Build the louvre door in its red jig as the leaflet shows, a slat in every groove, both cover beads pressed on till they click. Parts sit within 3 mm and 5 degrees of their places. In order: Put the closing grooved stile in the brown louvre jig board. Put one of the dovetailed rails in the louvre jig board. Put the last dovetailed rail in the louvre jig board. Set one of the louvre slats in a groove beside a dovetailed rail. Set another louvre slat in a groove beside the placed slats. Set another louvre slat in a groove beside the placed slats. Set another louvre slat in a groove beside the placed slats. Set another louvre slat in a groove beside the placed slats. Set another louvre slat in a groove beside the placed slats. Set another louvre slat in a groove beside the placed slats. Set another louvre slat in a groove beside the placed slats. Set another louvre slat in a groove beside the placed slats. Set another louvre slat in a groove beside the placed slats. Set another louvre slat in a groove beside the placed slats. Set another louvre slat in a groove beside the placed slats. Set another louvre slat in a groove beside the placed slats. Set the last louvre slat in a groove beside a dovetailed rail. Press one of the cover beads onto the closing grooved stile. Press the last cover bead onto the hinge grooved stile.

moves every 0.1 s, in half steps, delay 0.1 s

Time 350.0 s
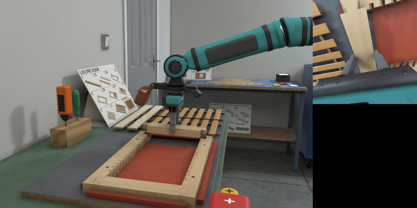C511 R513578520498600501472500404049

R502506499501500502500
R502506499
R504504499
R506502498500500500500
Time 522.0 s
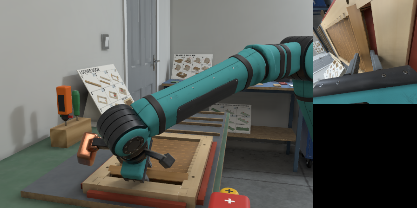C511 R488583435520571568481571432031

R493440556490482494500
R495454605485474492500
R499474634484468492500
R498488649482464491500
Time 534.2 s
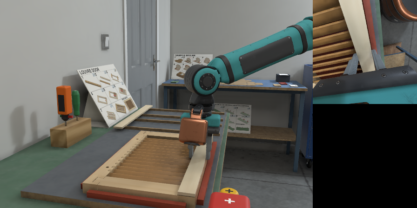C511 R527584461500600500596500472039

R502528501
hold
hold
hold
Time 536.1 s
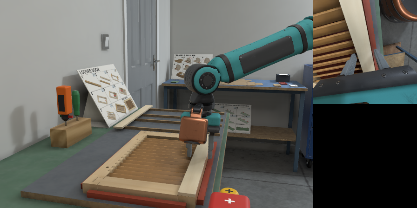C511 R527583461501600500596499472050

R501474502
R500452508
R490438536
R476440569
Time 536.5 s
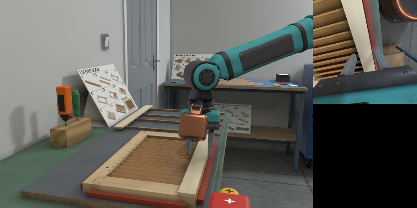C511 R527579462501600500596499472050

R463458604
R457476627
R454492638
R452498643
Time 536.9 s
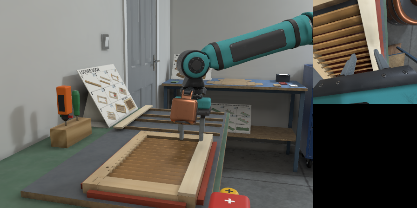C511 R521573476501600499596499472050

R450500645
R450500645502500501500
R450502645
R450502645
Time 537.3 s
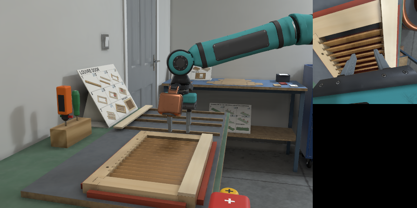C511 R514574497501600499596499472050

R450502645
R451502647
R451502647
R450502645
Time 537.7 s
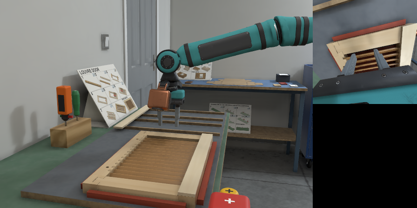C511 R506574519500600499596499472050

R450502645
R450502645
R450502645
R450502644
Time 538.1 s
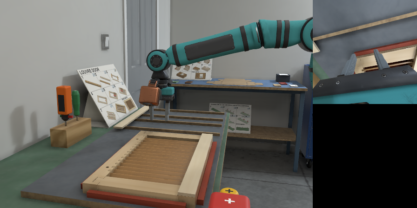C511 R498575541500600499596499472050

R450502644
R450502643
R450502643
R452502643
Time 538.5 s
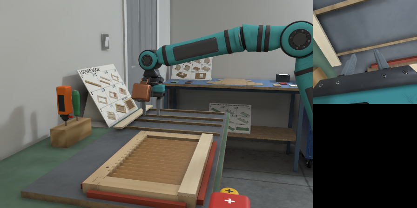C511 R490575563500600499596499472050

R451502641
R451502641
R452502643
R449502642
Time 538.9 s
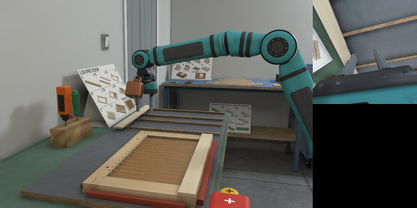C511 R483576585500600499596499472050

R452506639
R454512630
R464522606
R473528581
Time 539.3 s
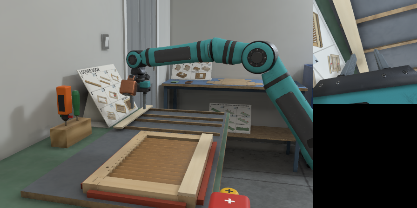C511 R475577606500600499596499472050

R484524546
hold
hold
hold
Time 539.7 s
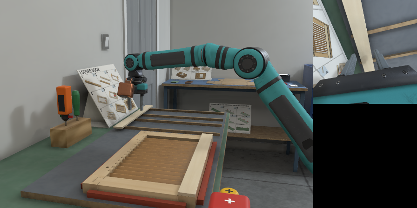C511 R472581613500600500596500472050

R502498499
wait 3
R501496498
R501496496
hold
hold
R503496497
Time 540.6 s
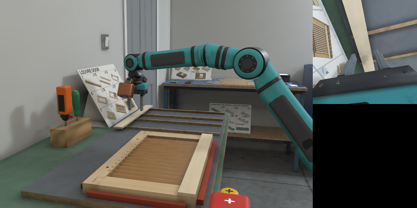C511 R472581614500600500596500472050

hold
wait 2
R500510500
R500526500501502502500
R500536500
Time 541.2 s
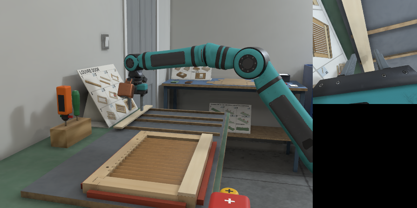C511 R472582613500600500596500472050

R502538499
R501526498
hold
R501504498
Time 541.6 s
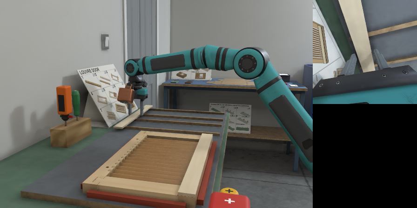C511 R472588614500600500596500471050

hold
hold
hold
R502496499500500500460
R502496499500500500460
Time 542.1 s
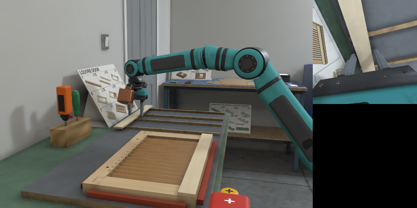C511 R472588614500600500596500472050

R502496499500500500460
R501496498
R501482498
R501456498
R501436477
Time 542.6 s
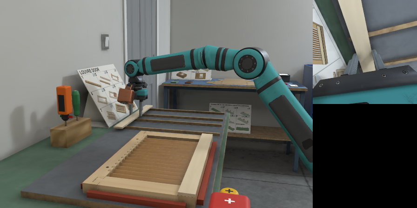C511 R472588614500600500596500472039

R501430441
R499442400
R499460369
R499480350
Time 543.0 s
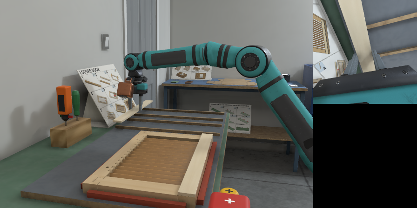C511 R472579608500600500596500471039

R499490342
R500494337
R499494335500498500500
R499494335
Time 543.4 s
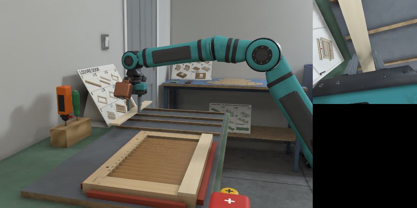C511 R472577585500600501596500471039

R500496337
R500496337
R499498338
R498496336
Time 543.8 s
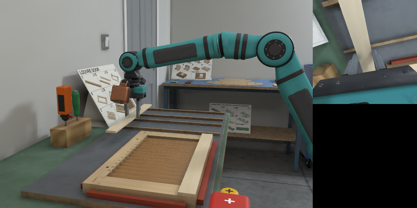C511 R471577558500600501596500472039

R498496336
R500496335
R500496335
R498498336
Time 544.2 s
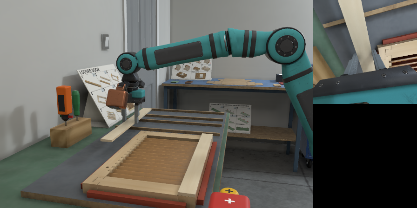C511 R471577533500600501596500472039

R498496336
R499496338
R499496338
R499498340
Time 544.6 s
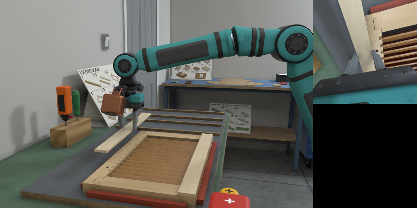C511 R470577512500600501596500472039

R498502342
R501508360
R500518385
R501520423
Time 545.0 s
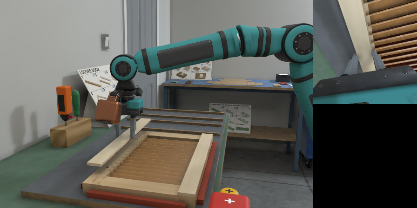C511 R470577488500600501596500472039

R500514456
hold
R502500493
hold
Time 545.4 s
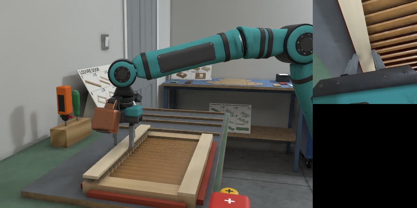C511 R469580478500600501596500472039

hold
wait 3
R502496506
hold
hold
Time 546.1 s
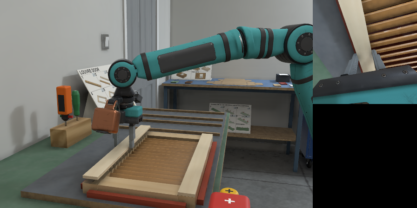C511 R470580478500600501596500472039

hold
hold
R502504499
R502512499
R502520499498500501500
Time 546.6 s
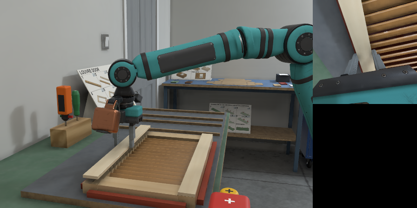C511 R470580478500600501596500472039

R502522499
R502516501
hold
hold
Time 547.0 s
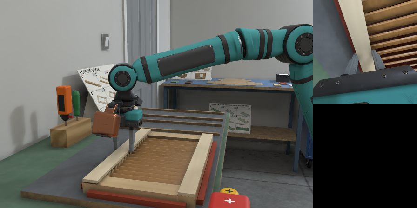C511 R469584478500600500596500472039

hold
R501510502
R501516502
R501522502
R501528502
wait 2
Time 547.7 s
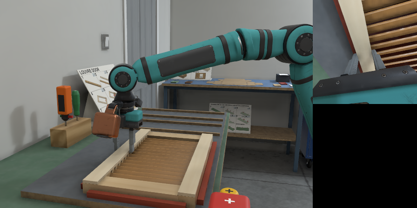C511 R469584478499600500596501472039

R502526501
hold
hold
R502516501
R502508501
R502500501
R502494501
R502492501
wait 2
